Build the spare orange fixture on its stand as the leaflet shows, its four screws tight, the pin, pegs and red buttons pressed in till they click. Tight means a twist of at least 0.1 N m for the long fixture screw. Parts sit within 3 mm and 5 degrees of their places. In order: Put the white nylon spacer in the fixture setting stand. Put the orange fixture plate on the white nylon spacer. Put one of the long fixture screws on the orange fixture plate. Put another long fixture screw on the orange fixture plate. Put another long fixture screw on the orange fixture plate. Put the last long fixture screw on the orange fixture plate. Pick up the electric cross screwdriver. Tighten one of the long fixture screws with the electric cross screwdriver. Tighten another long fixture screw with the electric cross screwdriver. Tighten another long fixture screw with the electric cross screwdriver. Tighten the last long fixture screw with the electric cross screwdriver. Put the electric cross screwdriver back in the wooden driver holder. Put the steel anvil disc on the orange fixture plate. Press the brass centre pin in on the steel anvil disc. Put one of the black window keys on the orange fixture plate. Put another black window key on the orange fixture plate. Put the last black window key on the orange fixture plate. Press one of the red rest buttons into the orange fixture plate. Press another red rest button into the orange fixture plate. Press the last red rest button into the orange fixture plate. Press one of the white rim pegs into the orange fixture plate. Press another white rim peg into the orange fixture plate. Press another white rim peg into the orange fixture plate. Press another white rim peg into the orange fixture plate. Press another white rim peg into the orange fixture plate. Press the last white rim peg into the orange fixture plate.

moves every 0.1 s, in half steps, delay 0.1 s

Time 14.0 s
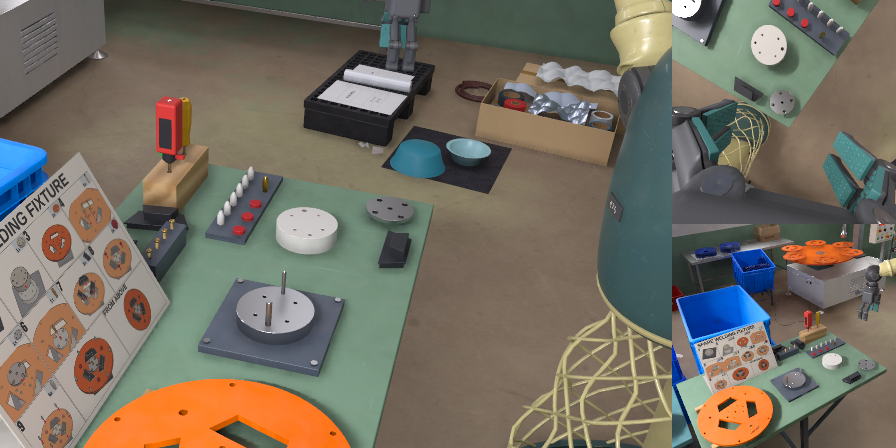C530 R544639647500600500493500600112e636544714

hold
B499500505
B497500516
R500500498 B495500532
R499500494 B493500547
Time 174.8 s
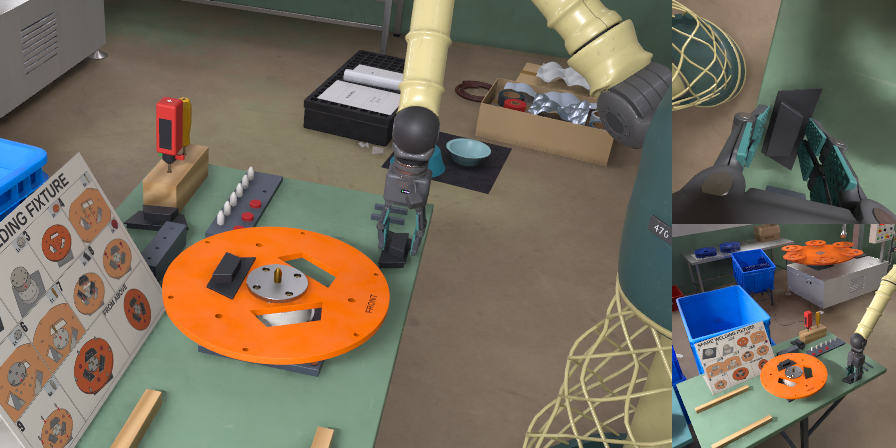C530 R553716611500600500402500520050e572565685

R500498498500500500460
R500498500500500500460
R502500500500500500470
hold
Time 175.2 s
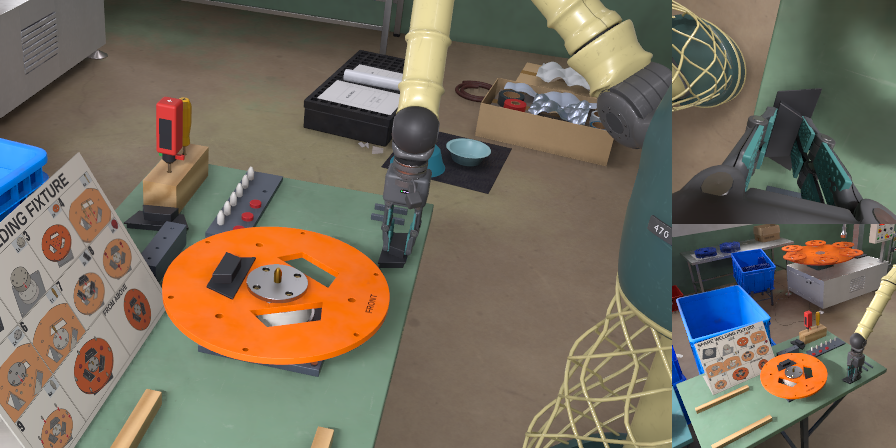C530 R553716611500600500402500521030e572565685

hold
R500492500
R500478500500502500500
R497452497500506500500e533480519
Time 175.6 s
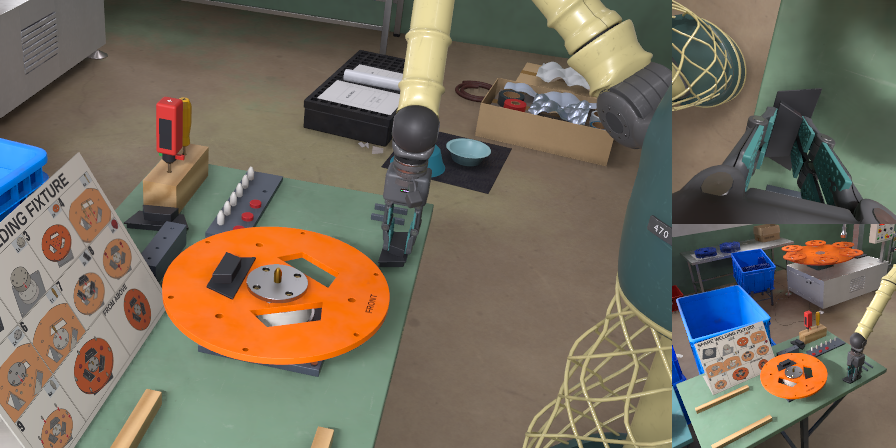C530 R553715611500600500402500521030e572565685

R492420490500510500500e551472526
R474406473502518500500e544468513
R450408450502526500500e521470485
R427428430500532500500e490476453
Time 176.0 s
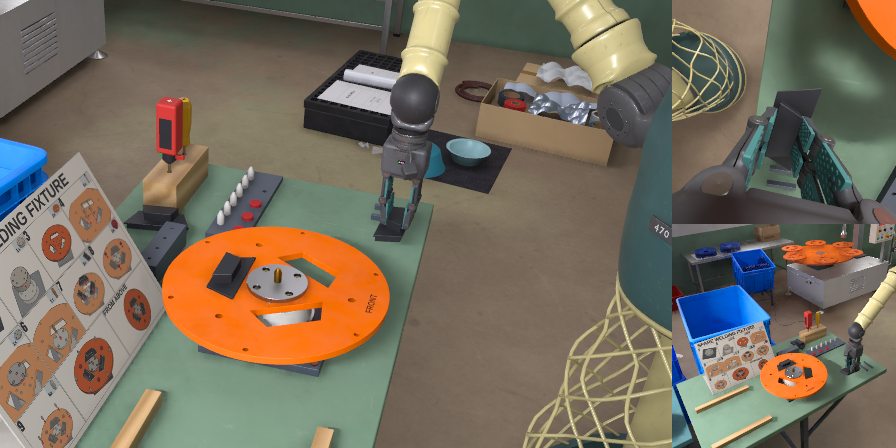C530 R549698607500600500405500532030e581559689

R412454417500536500500e463484424
R408474408498538500500e450490405
R410486401498540500500e448496393
R417490395498542500500e451498388
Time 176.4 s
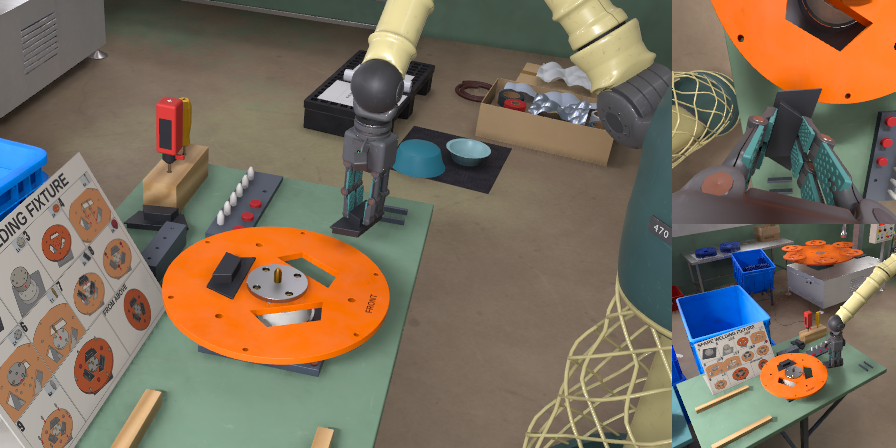C530 R530689589501600501417500556030e575555674

R426490389498542502500e458500382
R435490383498540502500e465500381
R446490379498540502500e471502379
R456492375498538502500e478506380
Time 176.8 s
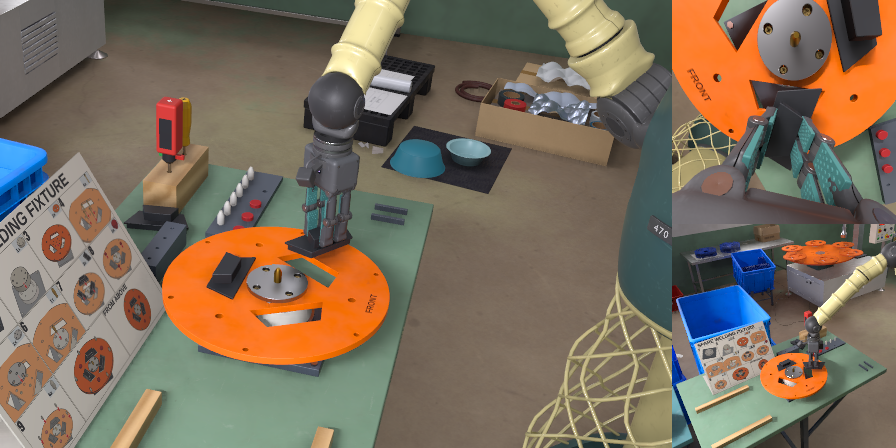C530 R514687564501600501439500579030e565555648

R466492372498536502500e484510381
R472498383498530500500
R470508384493520504500
R477522417498516500500
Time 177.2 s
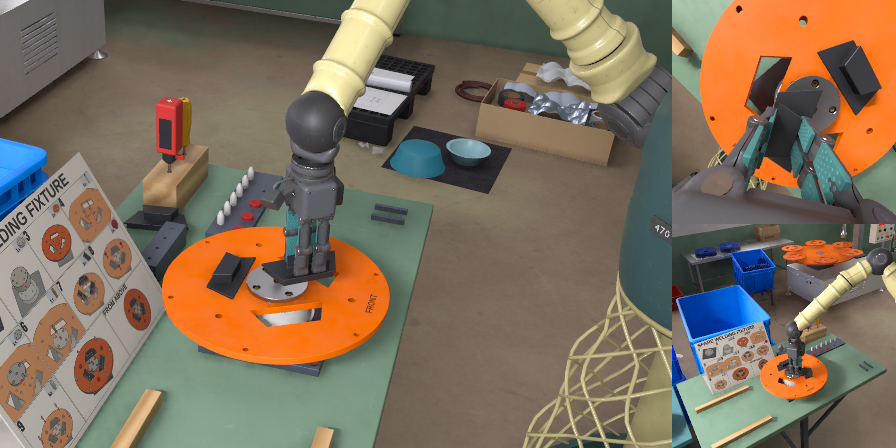C530 R507686538501600501461499592030e561556621

R488520445498512500500
R495520466498508502500
R497522484
R497518495
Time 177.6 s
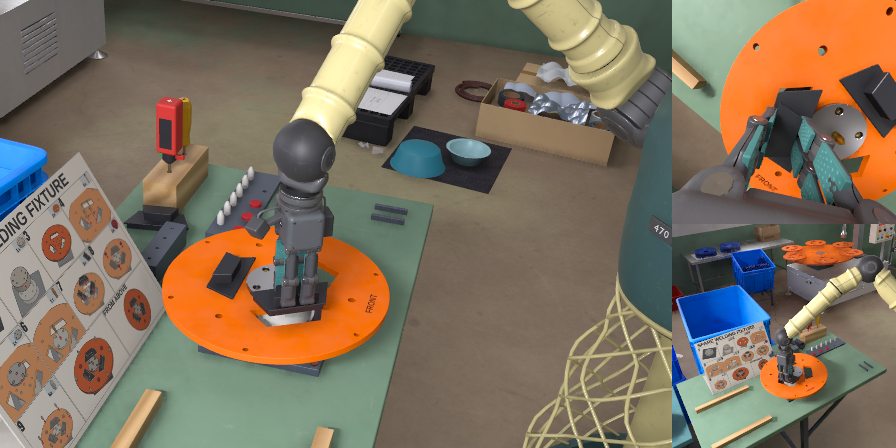C530 R505691526500600500469500595030e559561608

R498508500
R500500502500502500500
hold
hold
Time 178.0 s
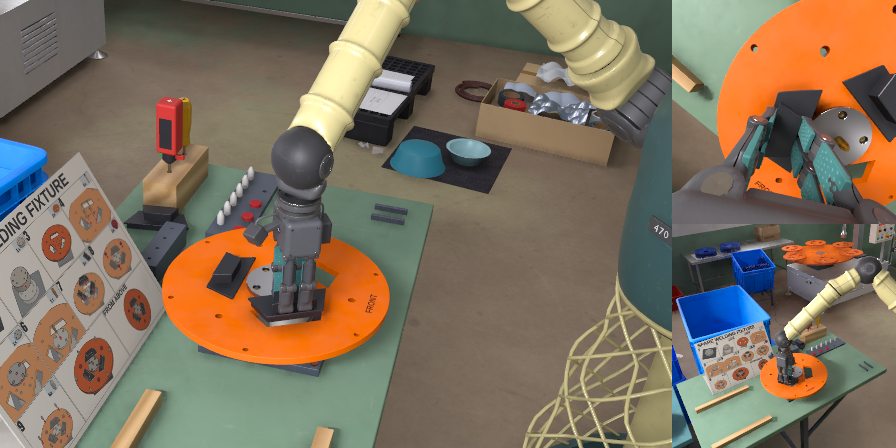C530 R504693526500600500469500595030e558562606

R500500500
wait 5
R502500500
R500504500500498500500
R500506500
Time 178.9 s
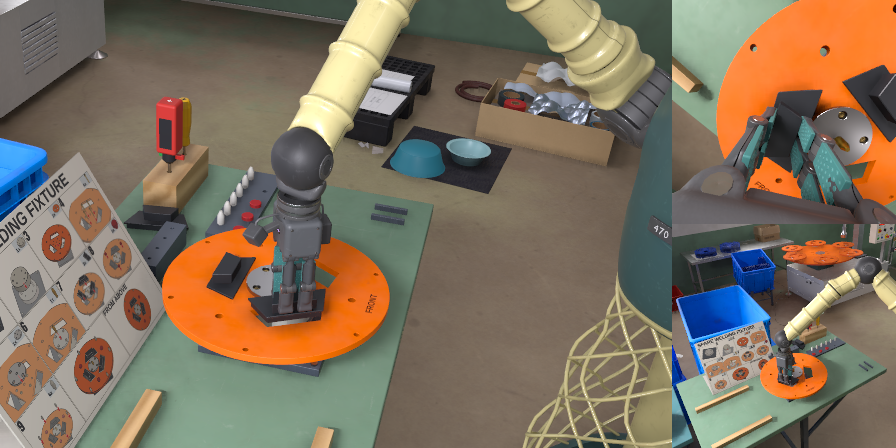C530 R504693526500600500470500595030e558562606

R500508498
R500508498
R502508500
R502508500
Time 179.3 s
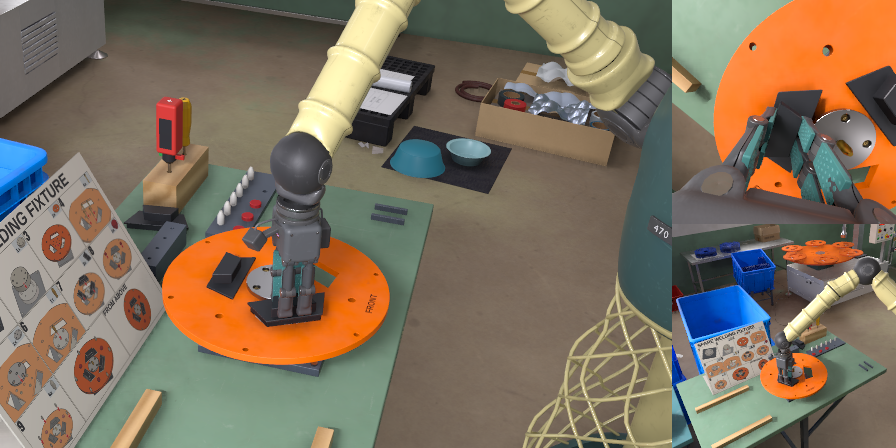C530 R504695526500600500469500595030e557564605

R500508500e491508506
R500508500e491508506
R500508500e496504501
R500506500e500504498
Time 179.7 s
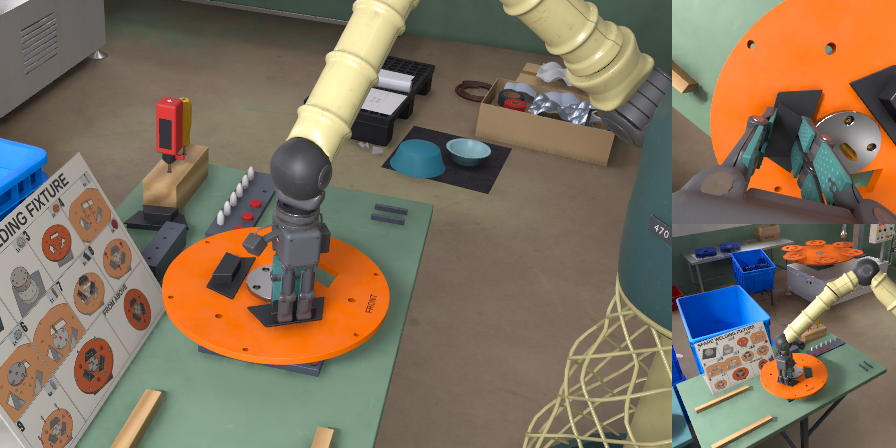C530 R504697526500600500469500595030e556565606

R500506500e500504498
Re498504498
hold
hold
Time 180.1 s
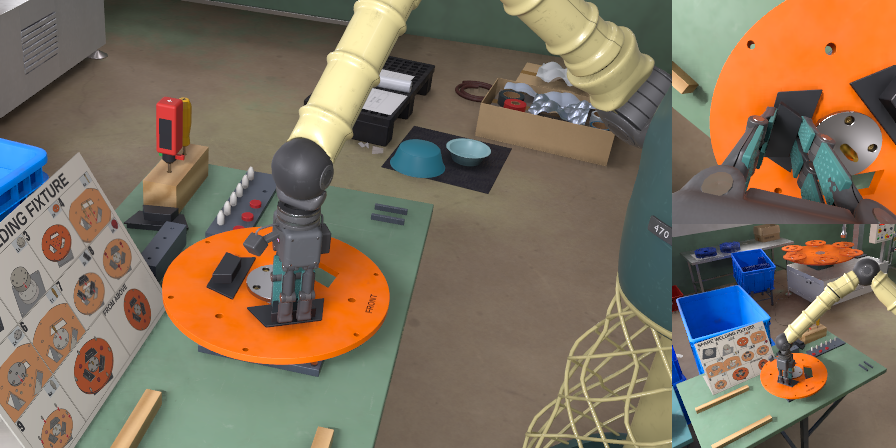C530 R504697526499600499469500595030e556565606

R500500500500500500500
hold
hold
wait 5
R500500500500500500514
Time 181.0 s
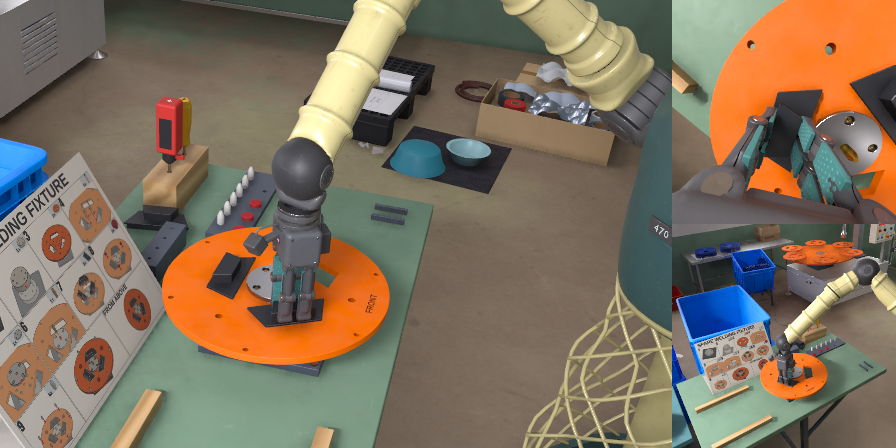C530 R504697526499600499469500595030e556565606

hold
hold
hold
R502496500
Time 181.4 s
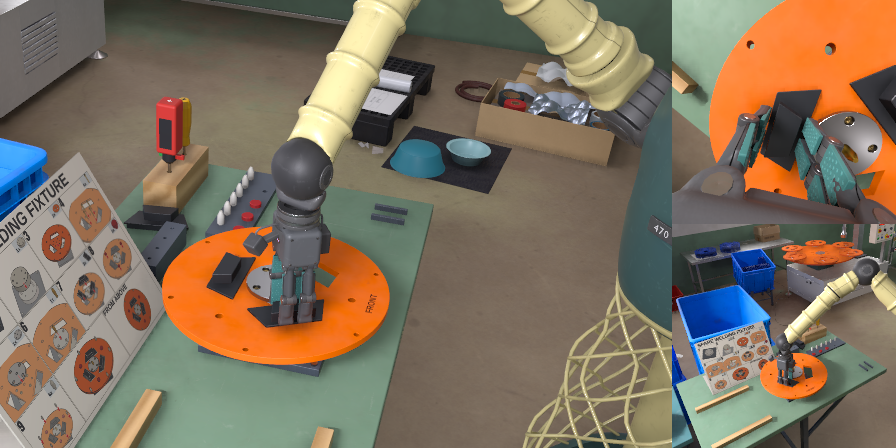C530 R504697526499600499469501595044e556565606

R502486500502500498500
R500472500
R500450500502502500500
R494438510
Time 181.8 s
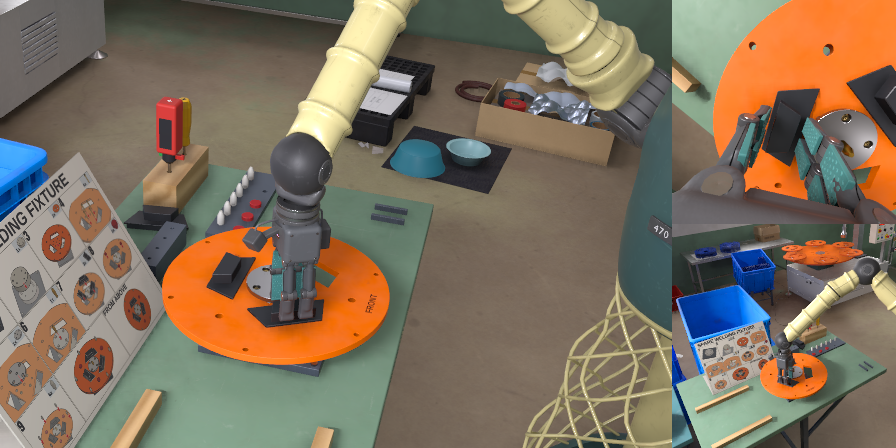C530 R504695526500600500469500595044e557564607

R467450546502506502500e505486542
R435474586504508501500
R417500606504510499500
R413510607504510501500e478520556
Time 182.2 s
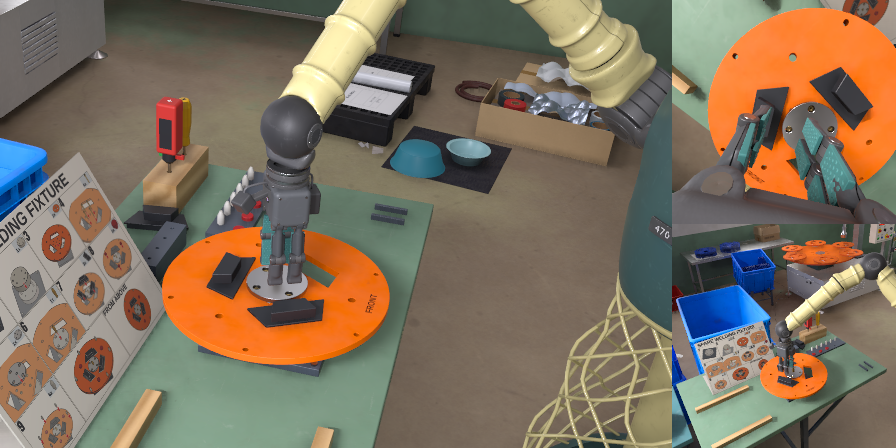C530 R497684536499600502473498596044e558560615

R416514609507510503500e477524552
R416516611507512503500e479526544
R416518611507514503500e478530538
R414518609509514502500e477532534
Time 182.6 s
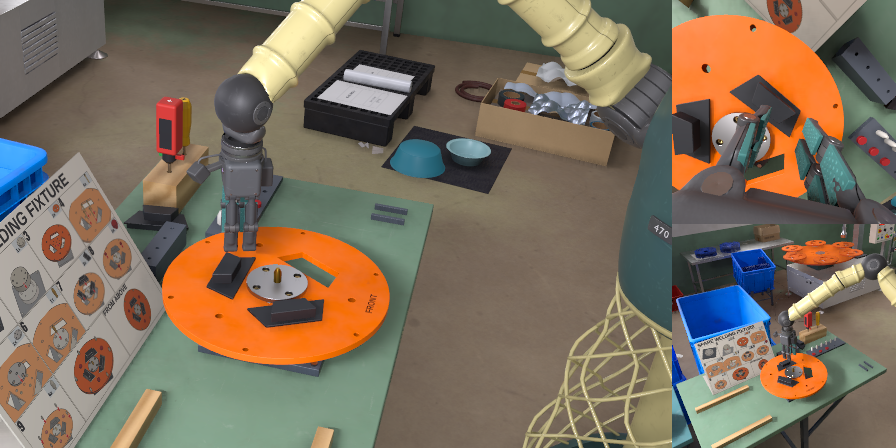C530 R480686557499600505479495598044e553565627

R416516609509512502500e476536530
R416516609509512502500e475540528
R417518606506512501500
R419518604506512501500
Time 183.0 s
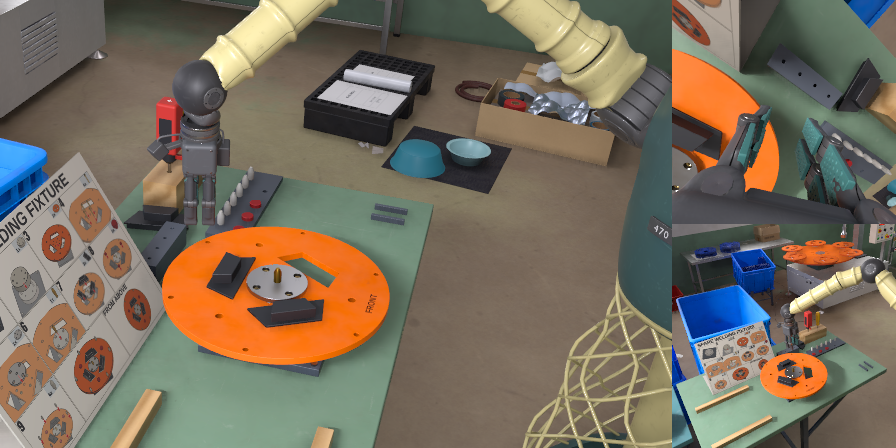C530 R459691585500599511491489599044e548574635

R420520602507512503500
R425524596507510503500e471556517
R437532584507508503500e470558515
R447540567505506503500
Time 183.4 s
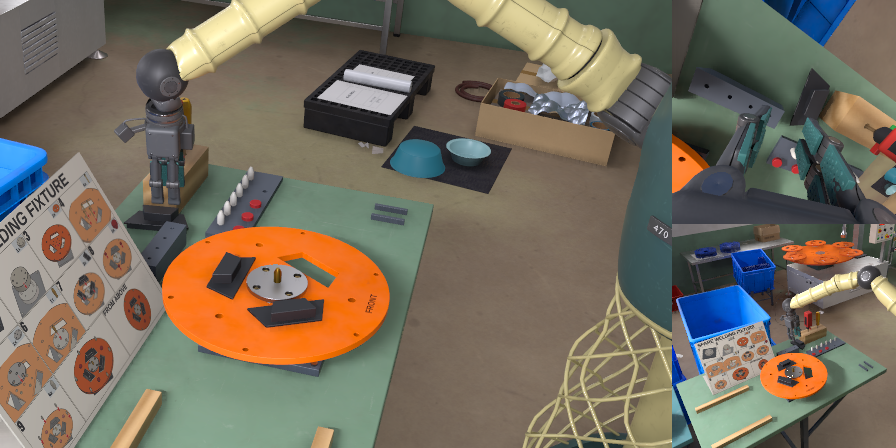C530 R441695607501599515499485599044e542585640

R464542543
R482540520502502502500
R493530508
R498522500
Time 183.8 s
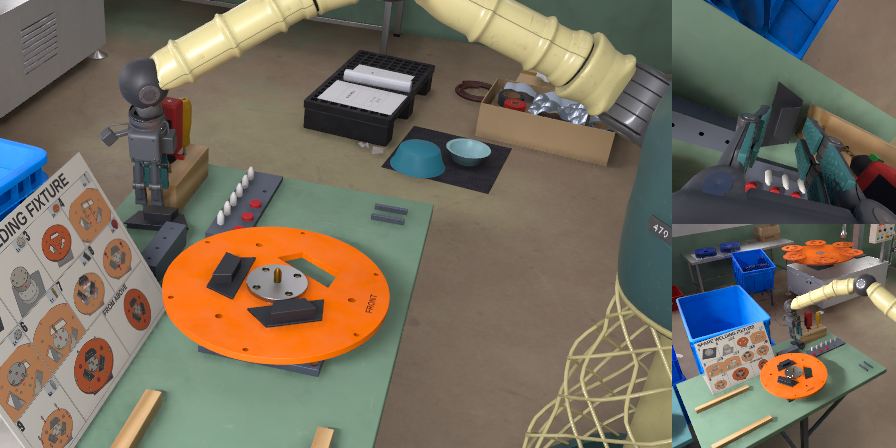C530 R433703618501599516502484599044e537596640

R500512498
R502504498
hold
hold
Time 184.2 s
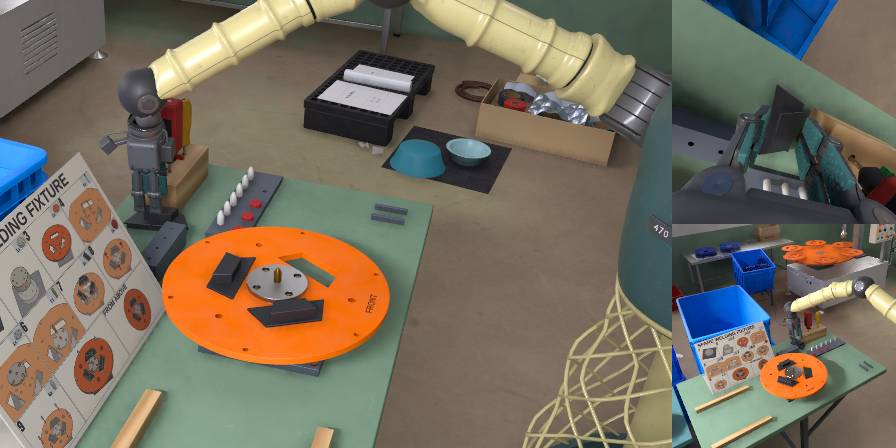C530 R432708619501599517503483598044e536598640

hold
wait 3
R503508503
R502516508
R502522508
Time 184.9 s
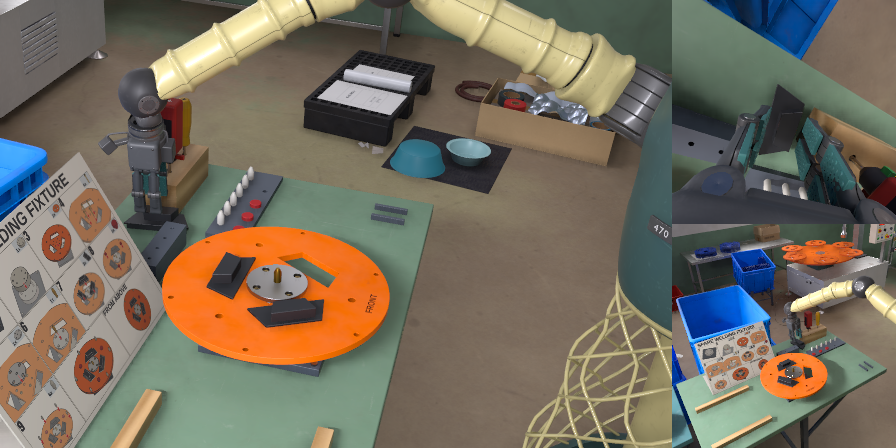C530 R433709619501599517503483598044e536598640

R501524506
R503522503
R502518500
R502512498496502501500
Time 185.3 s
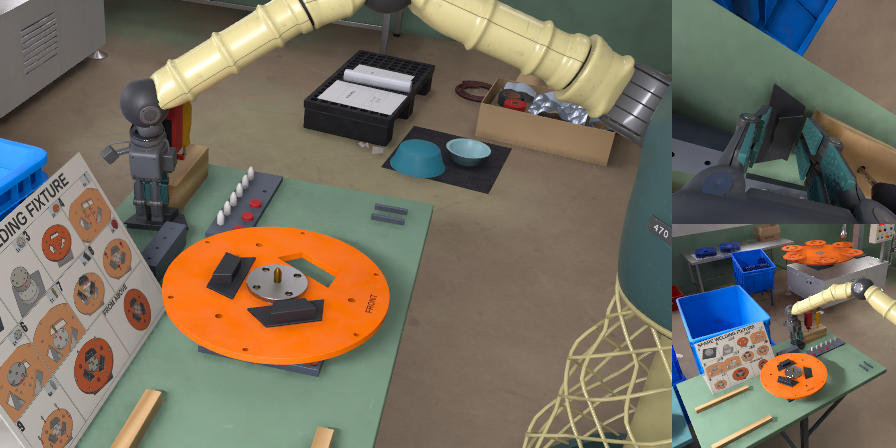C530 R433714621501599517503483598044e535601640

R499508496492502502500
R501504496486500501500
R501502494482500500500
R501502494482500500500
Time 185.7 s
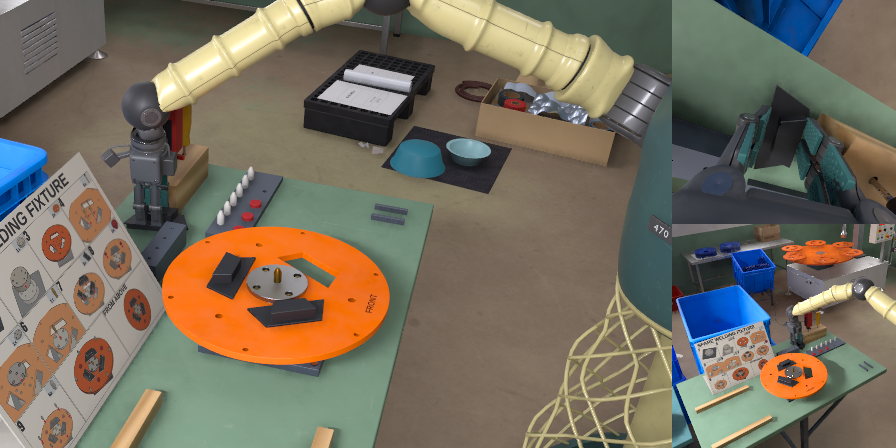C530 R433716620500599513504487599044e535602643

R501500494484500502500
hold
R502498498
hold
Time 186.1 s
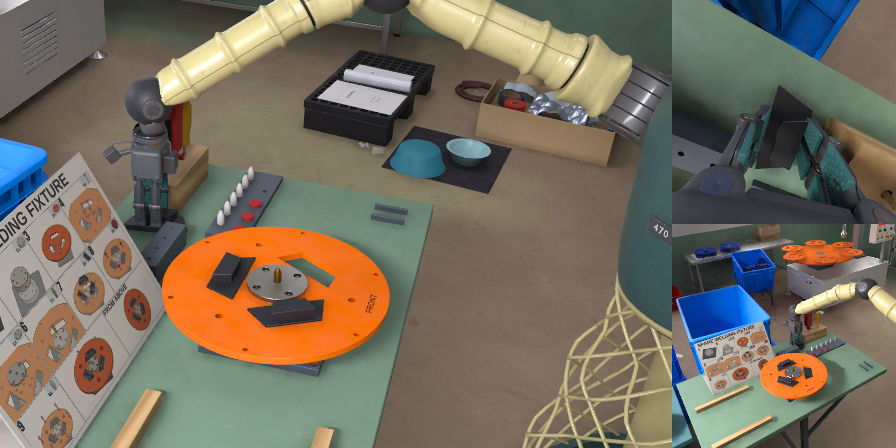C530 R433717619500600501504499600044e535603649

hold
R500498500498500500460
R500498500498500500460
R502498500500500500460
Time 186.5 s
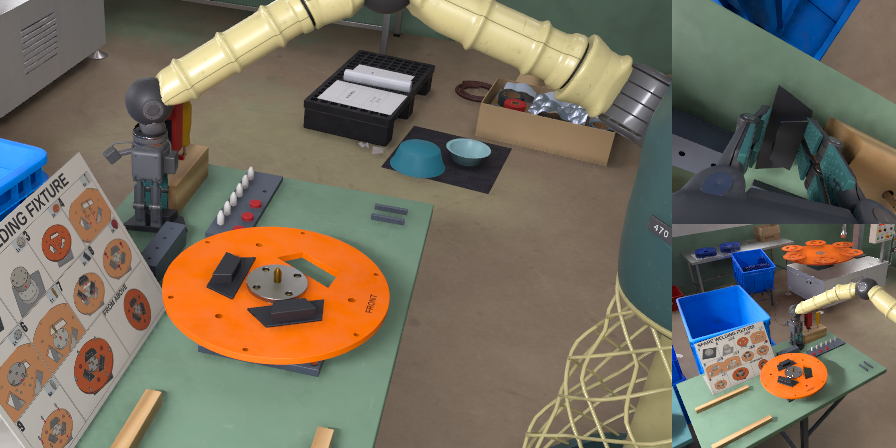C530 R433717619500600500504500600044e535603650

R502498498500500500468
R502496498
R502486500
R502468500e506488507
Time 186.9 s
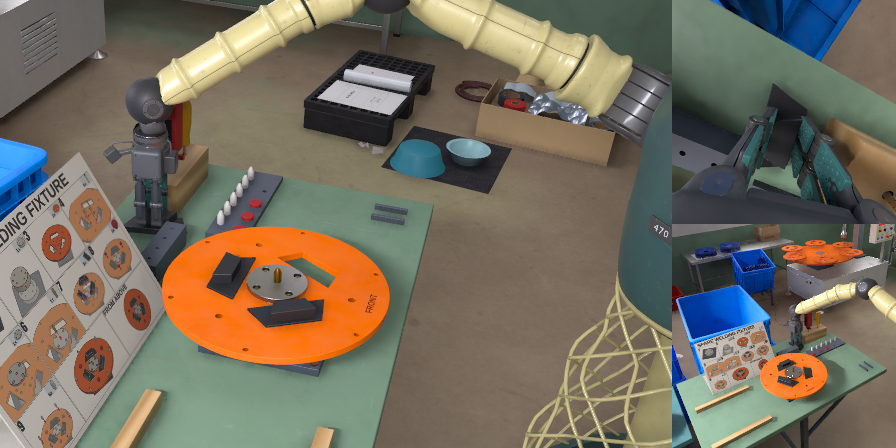C530 R433717619500600500504500600030e536603650

R507438494500504500500e514468509
R518412488502510500500e522446507
R543402470502516500500
R567410452500520498500
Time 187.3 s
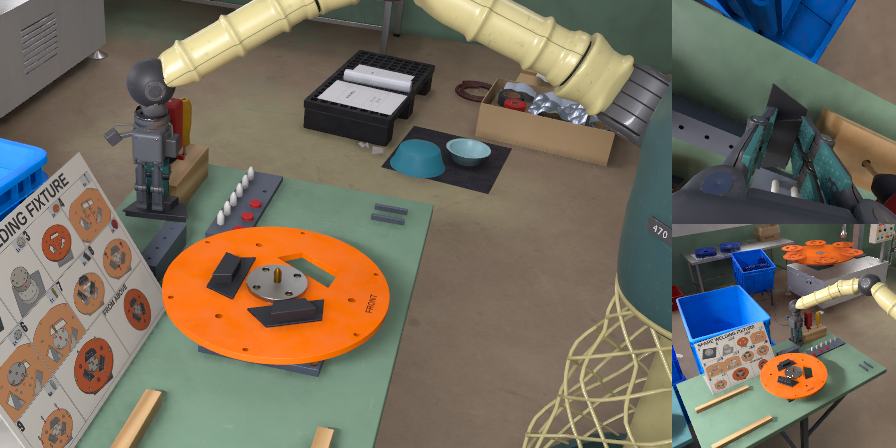C530 R433708618499600500506500600030e539596652

R585434438500522498500
R597458429500524498500
R604478426500526498500e544422476
R606486425500528498500e541430471
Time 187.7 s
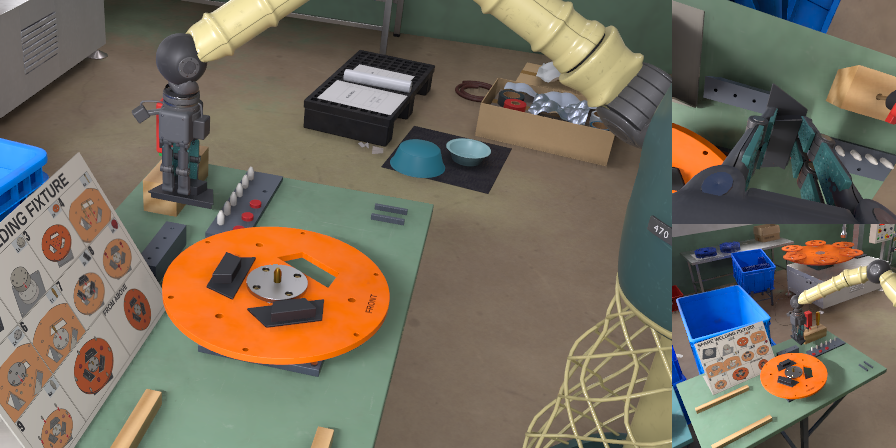C530 R451691605499600500524500597030e549576650

R608488423500530498500e540434460
R608488423500530498500e543436452
R606488425500526498500e544440447
R608490423500526498500e545444443
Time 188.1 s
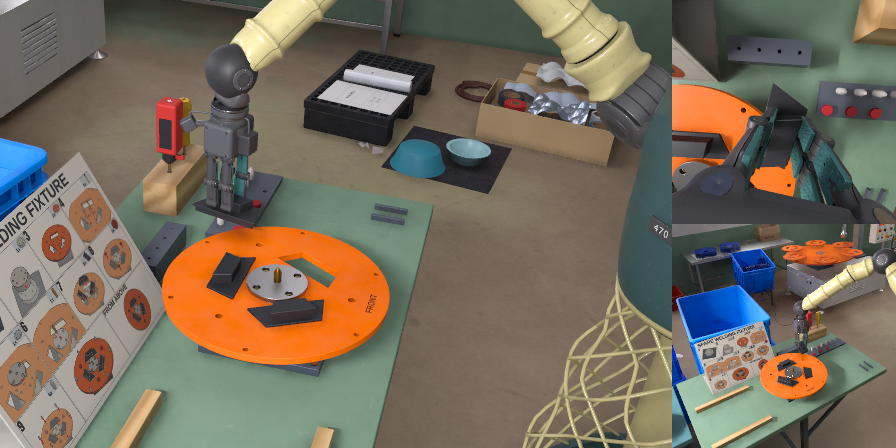C530 R474688589499600500544500590030e558560641

R604492426500524498500e544450441
R601494428500522498500e544454441
R589500437500518498500e535466447
R573508449500514498500
